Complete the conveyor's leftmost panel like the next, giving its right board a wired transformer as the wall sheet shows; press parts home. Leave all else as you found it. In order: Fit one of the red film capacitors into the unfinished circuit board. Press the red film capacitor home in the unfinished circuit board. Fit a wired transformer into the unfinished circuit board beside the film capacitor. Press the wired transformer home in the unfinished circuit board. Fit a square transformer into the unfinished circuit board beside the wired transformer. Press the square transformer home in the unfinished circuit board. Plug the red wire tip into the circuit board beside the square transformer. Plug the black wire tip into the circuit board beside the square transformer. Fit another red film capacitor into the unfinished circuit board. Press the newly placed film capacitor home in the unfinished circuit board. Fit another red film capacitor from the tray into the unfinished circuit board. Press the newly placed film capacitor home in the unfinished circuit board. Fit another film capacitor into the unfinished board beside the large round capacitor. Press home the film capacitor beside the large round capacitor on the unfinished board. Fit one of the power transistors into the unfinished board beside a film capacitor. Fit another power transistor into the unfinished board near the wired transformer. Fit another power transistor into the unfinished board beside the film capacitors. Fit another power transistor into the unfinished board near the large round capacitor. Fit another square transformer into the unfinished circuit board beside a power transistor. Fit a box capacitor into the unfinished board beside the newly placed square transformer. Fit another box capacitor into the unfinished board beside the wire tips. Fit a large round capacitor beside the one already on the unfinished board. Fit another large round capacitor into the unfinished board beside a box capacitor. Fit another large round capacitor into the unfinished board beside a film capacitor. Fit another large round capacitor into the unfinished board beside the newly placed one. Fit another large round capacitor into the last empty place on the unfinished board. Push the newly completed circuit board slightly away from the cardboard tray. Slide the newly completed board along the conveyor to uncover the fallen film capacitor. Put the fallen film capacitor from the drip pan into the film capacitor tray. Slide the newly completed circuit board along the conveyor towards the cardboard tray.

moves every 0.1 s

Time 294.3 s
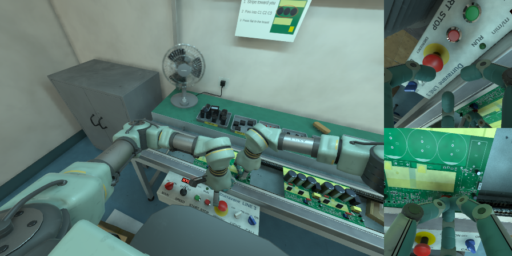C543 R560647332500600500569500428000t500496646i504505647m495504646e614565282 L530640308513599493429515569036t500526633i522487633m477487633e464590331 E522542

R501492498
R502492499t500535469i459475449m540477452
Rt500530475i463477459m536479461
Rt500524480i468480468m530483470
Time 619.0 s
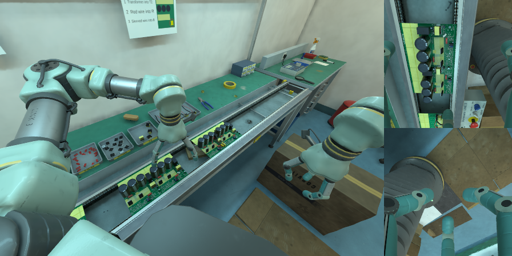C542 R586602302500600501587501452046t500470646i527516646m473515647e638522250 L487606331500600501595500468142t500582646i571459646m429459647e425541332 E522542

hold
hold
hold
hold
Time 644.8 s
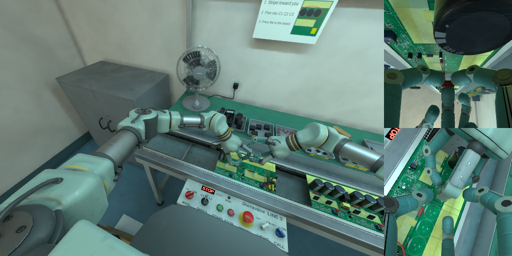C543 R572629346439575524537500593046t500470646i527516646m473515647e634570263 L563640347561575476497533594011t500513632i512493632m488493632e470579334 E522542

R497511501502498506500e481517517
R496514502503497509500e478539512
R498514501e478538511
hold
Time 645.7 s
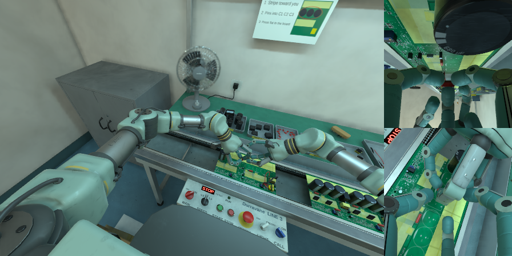C543 R570633347432570525536502593045t500470646i527516646m473515647e631582261 L563640347561575476497533594011t500513632i512493632m488493632e470579334 E522542

Ri496498500m504498500
R501502499t500504500i496498500m504498500
Rt500504500i496498500m504498500
Ri496498500m504498500
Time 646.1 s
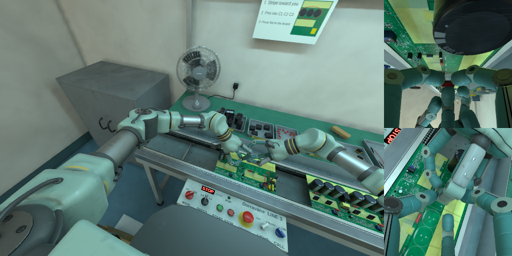C543 R570633347432569525536502593035t500475646i522513646m478513647e631582261 L563641347561575476497533594011t500513632i512493632m488493632e470579334 E522542

Rt500504500i496498500m504498500
Rt500504500i496497500m504497500
Rt500504500i496497500m504497500
Rt500505500i496497500m504497500
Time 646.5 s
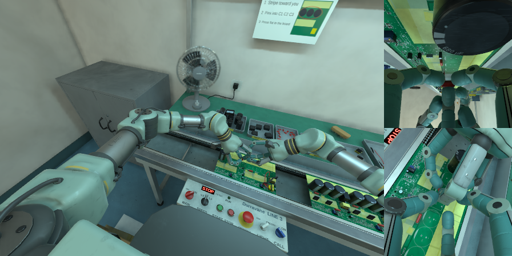C543 R570633347432569525536502593026t500478647i518510646m482510647e631582261 L563641347561575476497533594011t500514632i511493632m488494632e470579334 E522542

Rt500505500i496498500m504498500 Li495502497m505500498
Rt500506500i496498500m505498500
Rt500506499i496498500m505498500
Rt500507499i496498500m505497500
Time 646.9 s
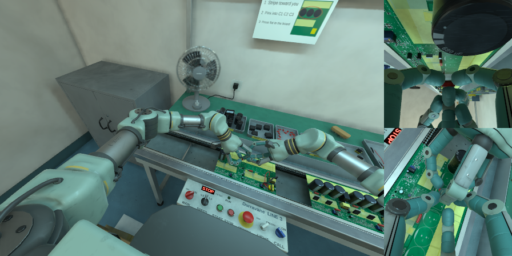C543 R570633347432569524536502593017t500480648i513508647m487508647e631582261 L563641347561575476497533594011t500514632i511494632m488494632e470579334 E522542

Rt500508499i496497500m505497500
Ri495497500m505497500
Rt500509499i495497500m505497500
Rt500510498i494496499m505497500
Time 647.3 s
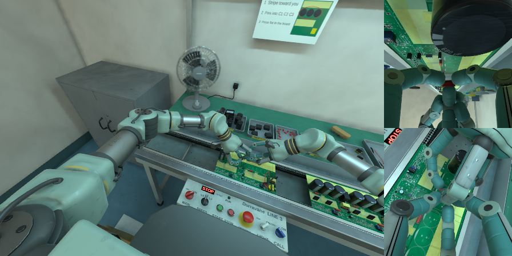C543 R570633346432569524536502593010t500482649i511507648m493504647e631582261 L563641347561575476497533594011t500514632i511494632m488495632e470579334 E522542

Rt500511498i493495499
Rt500512497
Rt500513497
Rt500512495i491493495m506496497
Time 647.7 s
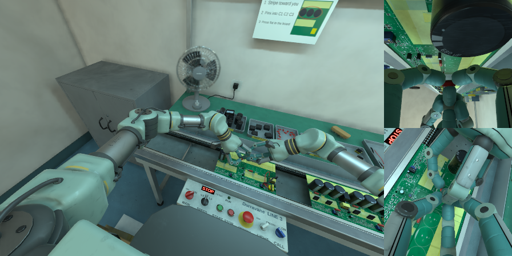C543 R570633346432569524536502593007t500484650i510508650m495504648e632582261 L563641347561575476496533594011t500514632i511494632m488496632e470579334 E522542

Rt500516492i486490491m511493493
Rt500518491i483488489m513492491 Li496502497m505497499
Rt500519490i482487488m514492490
Rt500519491m513492491
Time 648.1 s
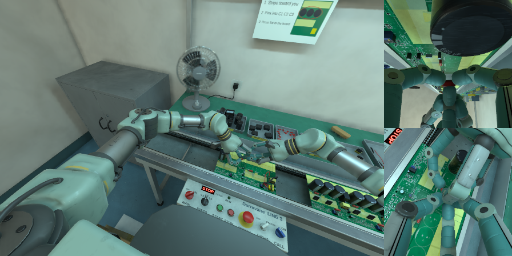C543 R570633346432569524536503593004t500486650i508507649m496502647e632582261 L563641347562575476496533594011t500514632i512494632m488495632e470579334 E522542

Ri483488489
hold
R501500499500500500500
hold
R501500499
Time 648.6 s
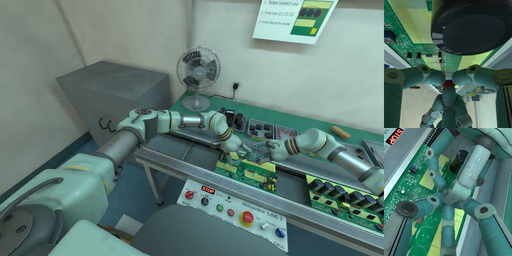C543 R570633346432570524536503593003t500486649i507507649m496502647e632582260 L563640347562575476497533594011t500514632i512494632m488495632e470579334 E522542

Ri484487489m512492491
R501500499
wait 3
Ri485488489
Rt500515493i488489491m509494493
Rt500502496i501497496m496501498
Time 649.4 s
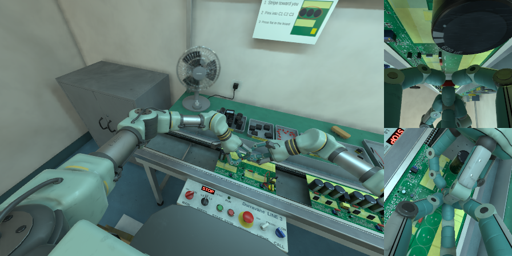C543 R570633346432570524535502593003t500486649i507508648m496502647e632582260 L563640347562575476497533594011t500514632i512494632m488494632e469579334 E522542

Rt500488497i516505498m481509500
Rt500484497i520508498m477512500
Rt500485498i521508499m479512501
R501501499t500490499i512506500m489507501
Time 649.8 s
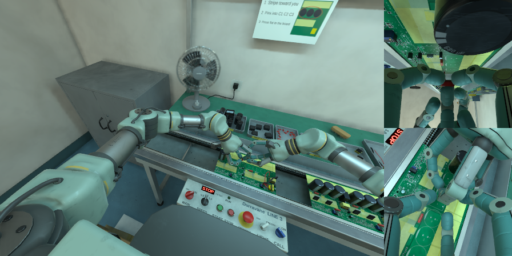C543 R570632346432570524536502593039t500471646i524513646m477512646e632582260 L563641346561575476497533594011t500514632i512494632m489492632e470579334 E522542

Rt500497500i504502500
Rt500501500
R502501499i498499501m501501500
R504500501501499500500
R506498501502499500500m501500500e487497517 Lt500497499i495501497m504502498
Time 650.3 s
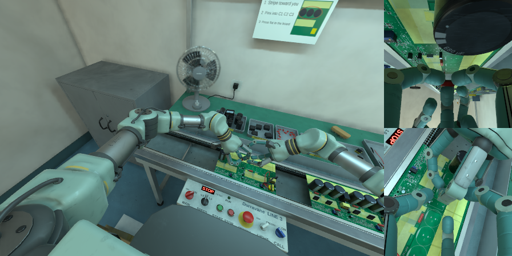C543 R571632346432570524536502593046t500469646i527515647m473516647e632582260 L563641347561575476497533594011t500514632i512494632m489492632e470579334 E522542

R508496500i499500500e488500514
R508496497e489500514
R506497498e488498516
hold
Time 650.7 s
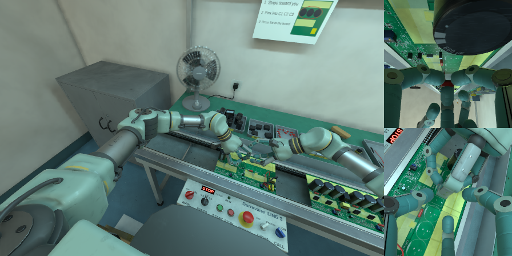C543 R573630346432569525536502593045t500469646i527515647m474515647e633582259 L563640347561575476497533594011t500513632i512494632m489493632e470579334 E522542

hold
hold
hold
R499503494502504500500 L500501495501506499500
R497503488504510500500 L498501492501513499500
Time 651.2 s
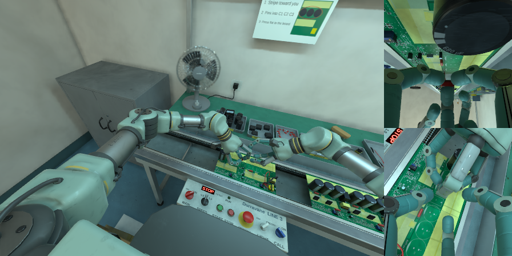C543 R573630346433569526536500593045t500469646i527515647m474515647e633583258 L563640346561575475499533594011t500513632i512494632m489493632e470579334 E522542

R496504484503516502500 L498501490501517498500
R497502485504516502500 L498500490500517498500
R498502490502511502500 L499500492500512499500
hold
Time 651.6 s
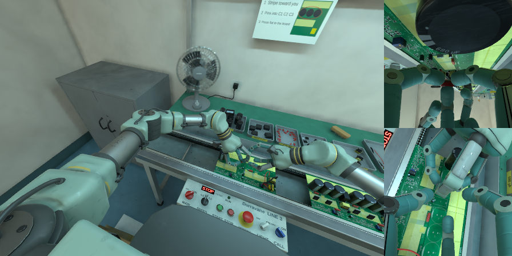C543 R571631341438567541553497585045t500469646i526515647m474515647e639585248 L562640343557574463519532593011t500513632i512494632m489493632e472580334 E522542

hold
hold
hold
R495509501502501502500
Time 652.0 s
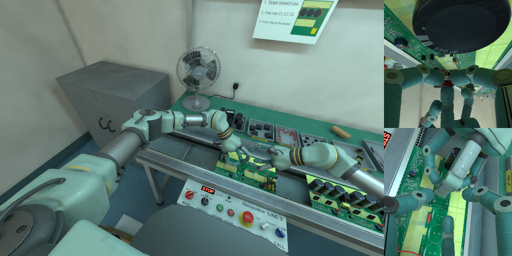C543 R571631341438567542554498584045t500469646i526515647m474515647e639585248 L562640343556574463520532593011t500513632i512494632m489493632e473580334 E522542

R489517502504502503500
R486519503503502503500 Lt500498498i495501497m503502498
R489515505
R493511506
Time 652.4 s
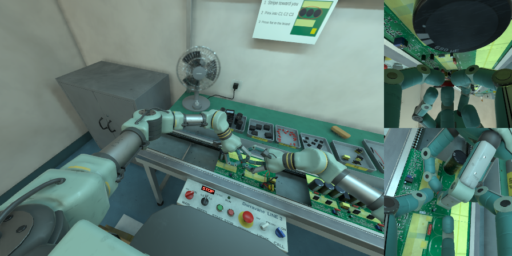C543 R566636343438564545556496583045t500469646i526515647m474515647e636590248 L562640343556574463520532593011t500513632i512493632m489493632e473580334 E522542

R495509504
R498506502
hold
hold
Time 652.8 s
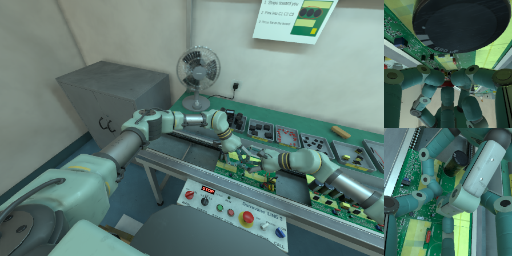C543 R565638344438564545556496583045t500469646i526515647m474515647e635592250 L562640343556574463520532593011t500513632i512493632m489493632e473580334 E522542

hold
Rt500504501i495497500m505497500
R502502500
Rt500504500
Rt500506500i495497500m505497500
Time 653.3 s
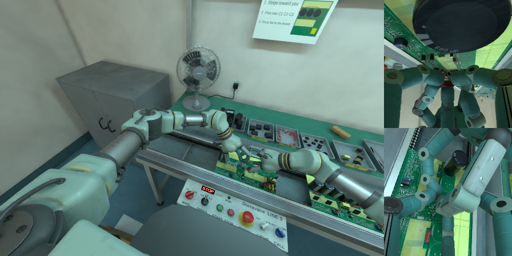C543 R565638344438564545556496583037t500473647i523513647m478513647e635592250 L562640343556574463520532593011t500513632i512493632m489493632e473580334 E522542

Rt500506500i495497500m505497500
Rt500501500i495497500
Ri495497500m505497500 L501501498500500500500
Ri495497500m505497500
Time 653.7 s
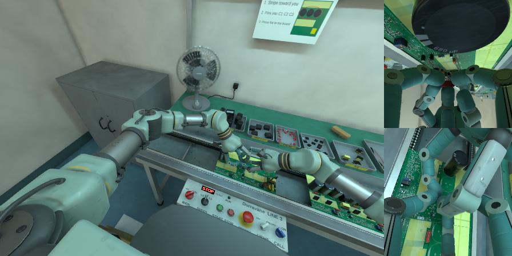C543 R565638344438564545556496583027t500475647i517510647m483510647e635592250 L562640343556574463520532593011t500513632i512493632m488493632e473580334 E522542

Ri495497500m505497500
Ri495497500m505497500
Ri495497500m505497500
Ri495497500m505497500
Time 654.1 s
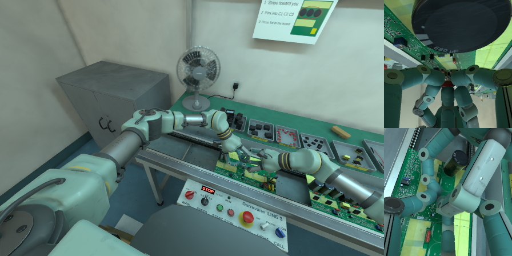C543 R565638344438564545556496583019t500474647i512506647m488507647e635592250 L562640343556574463520532593011t500513632i512493632m488493632e473580334 E522542

Ri495497500m505497500
Ri494497499m505497499
Ri494497499m505497499
Rt500505498i494497496m505497497
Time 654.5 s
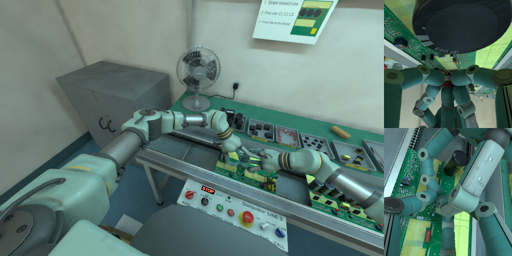C543 R565638344438564545556496583014t500474647i509505648m492505647e635592250 L562640343556574463520532593011t500513632i512493632m489493632e473580334 E522542

Rt500509497i491495494m508495495
Ri490495493m509495494
Rt500509497i490494494
Rt500509497m508494495
hold
Rt500508497m507494495
hold
Lm503502498
Lt500498499i496500498m503502499
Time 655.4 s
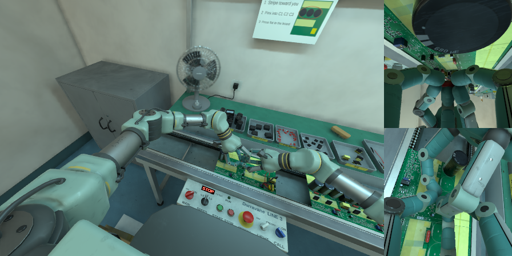C543 R565638344438564545556496583011t500476647i508504647m494504646e635592250 L562640343556574463520532593011t500513632i512493632m488493632e473580334 E522542

hold
Lt500499499i498500499m502501499
Lt500500499i500501500m501500500
Lt500502500i501499500m499499500
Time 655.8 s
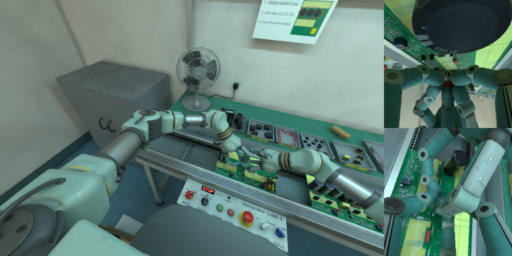C543 R565638344438564545556496583011t500476647i507504647m494504646e635592250 L562640343557574463520532593011t500514632i512493632m488493632e473580334 E522542

Lt500502500i502499500m498499500
hold
Ri492493495
hold
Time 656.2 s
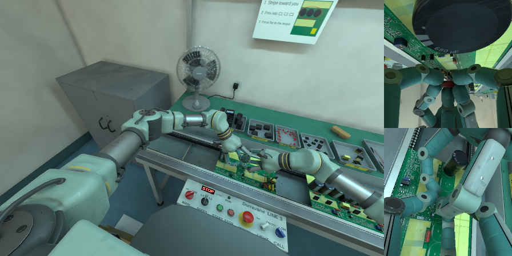C543 R565638344438564545556496583011t500476647i507505647m494504646e635592250 L562640343556574463520532593015t500516632i513493632m486492632e473580334 E522542

hold
hold
hold
Lt500509500i506496500m494496500
Lt500511500i507496500
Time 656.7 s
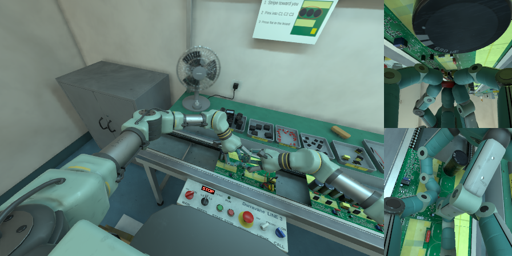C543 R565638344438564545556496583011t500476647i507504647m494504646e635592250 L562640343557574463520532593017t500517632i514492632m485492632e473580334 E522542

Rt500509497m506494496 Lt500511500
Lt500503500i503498501
Lt500499500
Lt500497500m499500500
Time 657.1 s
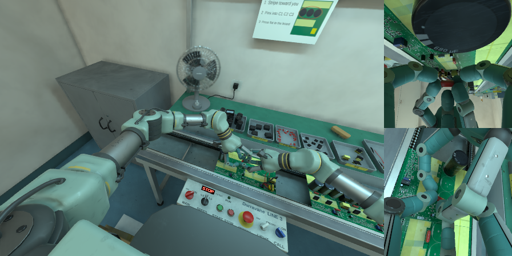C543 R565638344438564545556496583011t500475647i507504647m494504646e635592250 L562640343557574463520532593032t500526632i520489633m480488632e473580334 E522542

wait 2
L500500499
L498498500
L495494502t500508500i508496500m493496500
Ri494493496m506494496 L493491504t500509502i508495501m492495502
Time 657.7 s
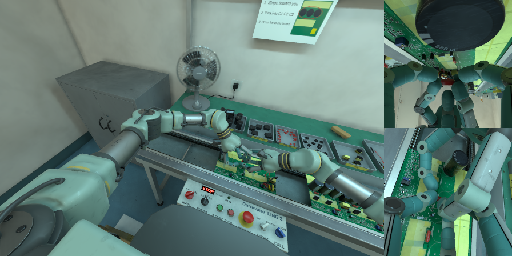C543 R565638344438564545556496583011t500475647i507504647m494504646e635592250 L561639344556574463520532593033t500525632i521488633m479488632e472579334 E522542

L491488505
L491487505
L491487505t500501500m498499500
L493490504
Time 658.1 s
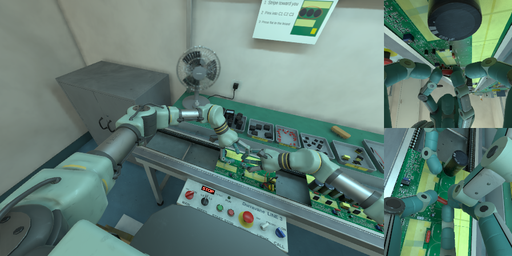C543 R565638344438564545556496583011t500475647i508504647m494504646e635592250 L557634346557574463520532593049t500533634i528484634m472484634e469576335 E522542

L496494501
hold
hold
hold
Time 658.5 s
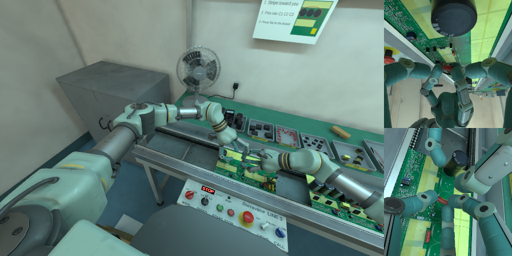C543 R565638344438564545556496583011t500475647i508504647m494504646e635592250 L556633347557574463520532593049t500533634i528484634m471483634e468575336 E522542

R500500500498502500500 L489497496496489502500t500496499i497502499m504502499
R498499501495505499500 L477492493491477503500t500495499i496502499m505503499
R496497501493506499500 L468489492487469504500
R495497501493507499500 L468489490485469503500i496502499m504502499
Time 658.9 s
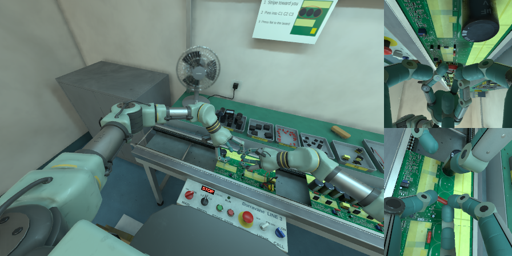C543 R564637344441567545560499580011t500475647i508504647m494504646e635590251 L549630346562572470498540591041t500528633i525485633m475486633e455574335 E522542

R496498500493507499500 L469489490484469502500
R497498501493507499500 L470490490483469501500t500498500
R498499501493507499500t500510496i493494495m505494496 L471490490482470501500i499501500
R497498501493507499500 L472491489482471500500
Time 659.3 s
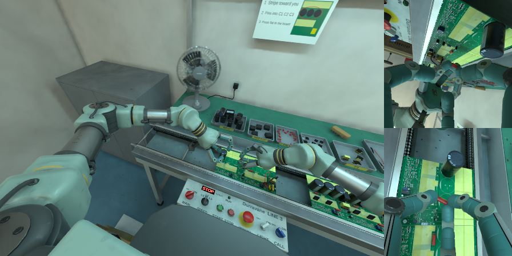C543 R562636345446571544567505574011t500475647i508504647m493504646e635587254 L538626343571568482464557574037t500526633i523487632m477487632e436573332 E522542

R496499500493507499500 L474491488485476499500
R496498501493507499500 L478493489491483498500
R497498501494507499500 L486496491504496498500
R497497502494507499500 L494499492516508498500
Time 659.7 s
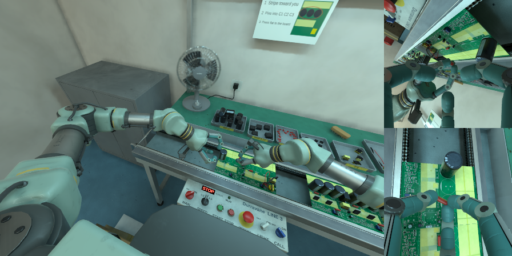C543 R561635345451576543574510567011t500476647i507504647m493503646e634584257 L529622341576564491452565559036t500526633i522487632m477487632e424571328 E522542

R497498501494507498500 L499501493523517499500
R497498501494508498500 L500502493525519500500
R496498500494508498500 L500502492525519500500
R496497501494508499500 L500501492525519500500
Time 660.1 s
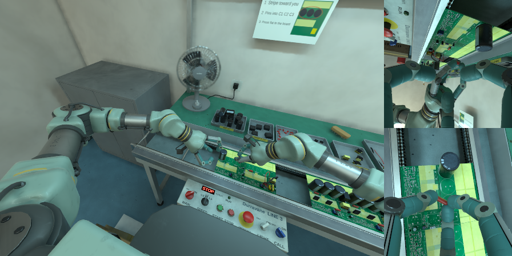C543 R559634346457580542580513559011t500476647i507504647m493504646e632581261 L528622340576565494468545584036t500526633i522487632m477487632e422571327 E522542

R496498501494508499500t500510496i494494496m506494496 L500501492525520500500
R496498501494508499500 L500501492526520500500
R496498501494508498500 L500502492526520500500
R497498500495508498500 L500502492526520501500
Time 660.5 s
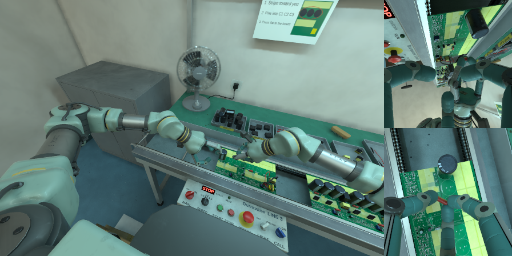C543 R558632347462584540586515549011t500476647i507504647m493504646e630579265 L527622339576565497493512599036t500526633i522487632m477487632e421570327 E522542

R496498500495508498500 L500502492526521501500
R496497500495508498500 L499502493527521501500e479493489
R496498501495508498500 L499502493527521501500
R496498501495508498500 L500502493527521502500
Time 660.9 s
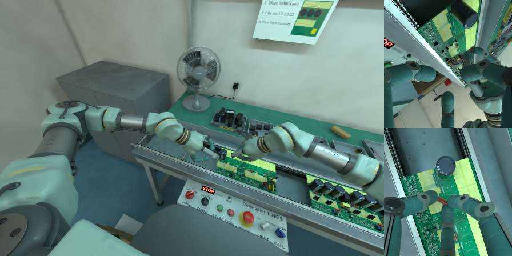C543 R556631347470588537591516538011t500476647i507504647m493504646e627576269 L525622338575566500524473593036t500526633i522487632m477487632e420568327 E522542

R496498501495508499500 L500502492527521502500
R496498500496508498500 L500502492527521502500
R496498500496509498500 L500502492527522503500
R496497500496509498500 L500502492528522503500
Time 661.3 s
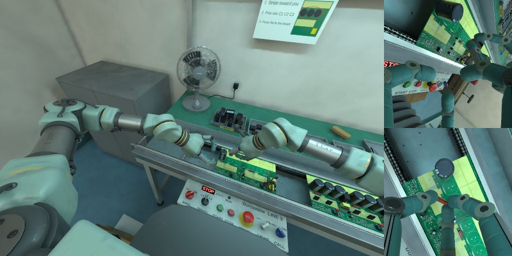C543 R554630347476590535595515527011t500476647i507504647m493504646e624573272 L524622337574567503547445569036t500526633i522487632m477487632e420566326 E522542

R496497501496509498500 L500502492528522503500e478488489
R497498501496508498500 L500503491527522503500
R497498501496509498500 L500503491526523504500
R496499500496509498500 L500503491526523504500
